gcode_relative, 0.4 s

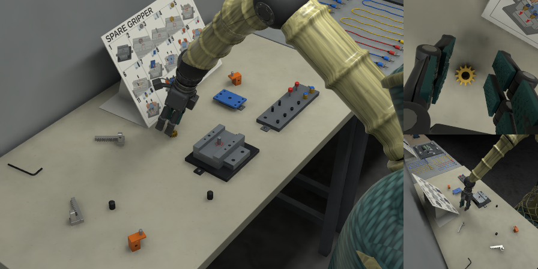R 906 -281 46, 32 11 -94, 34 -94 0, 46. Base. Camera -110 747 1164, 51 -59 -63, -75 -66 0

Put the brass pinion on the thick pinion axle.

G91 G1 X0.4 Y-0.3 Z-2.0 A0.0 B0.0 C0.3 S45.6
